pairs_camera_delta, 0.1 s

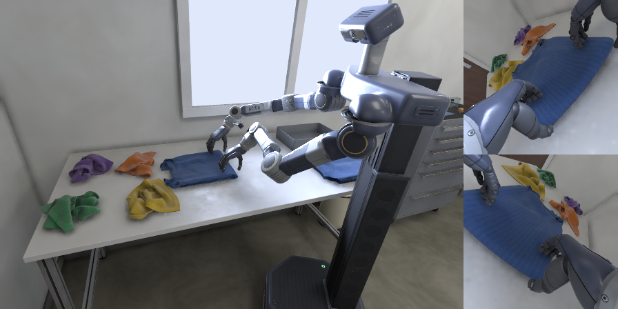R -77 -22 1450, -6 89 45, -87 18 -46, 64, tips 15 7 125, 21 86 126, 4 86 126, -12 86 121, -28 89 109. L -3 67 1279, -6 89 45, 100 4 6, 63, tips 15 -8 124, 21 -86 125, 4 -86 126, -12 -87 121, -27 -89 109. Base. Camera 1491, 4 -89 -46

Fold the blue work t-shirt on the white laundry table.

R: position x=-1 y=+14 z=+8 rotation rx=+0.1 ry=+0.0 rz=+0.0 grip=+1 thumb thumb_x=+0 thumb_y=+0 thumb_z=+0 index index_x=+0 index_y=+0 index_z=+0 middle middle_x=+0 middle_y=+0 middle_z=+0 ring ring_x=+0 ring_y=+0 ring_z=+0 little little_x=+0 little_y=+0 little_z=+0 | L: position x=-2 y=+14 z=+7 rotation rx=+0.1 ry=+0.0 rz=+0.0 grip=+1 thumb thumb_x=+0 thumb_y=+0 thumb_z=+0 index index_x=+0 index_y=+0 index_z=+0 middle middle_x=+0 middle_y=+0 middle_z=+0 ring ring_x=+0 ring_y=+0 ring_z=+0 little little_x=+0 little_y=+0 little_z=+0 | base forward=+0 left=+0 turn_left=+0.0
